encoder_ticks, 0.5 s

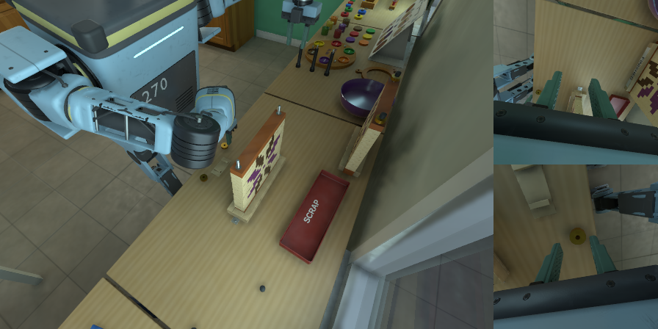R joints 92 -11 -116 108 73 -70 34, 193 93 58, -1 0 -100, -100 1 1, 42. L joints 112 81 -80 123 103 -106 -45, 329 391 344, 0 -1 -100, 100 0 0, 42. Torso joints 501. Base. Camera 600 -377 733, -31 49 -81, 86 51 -2
3091,1922,731,3276,2876,1246,2440,42,3322,2968,1136,3450,3219,847,1531,42,501,0,0,2048

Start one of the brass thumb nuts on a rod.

3051,1910,696,3236,2842,1267,2434,42,3322,2968,1136,3450,3220,847,1531,42,501,0,0,2048
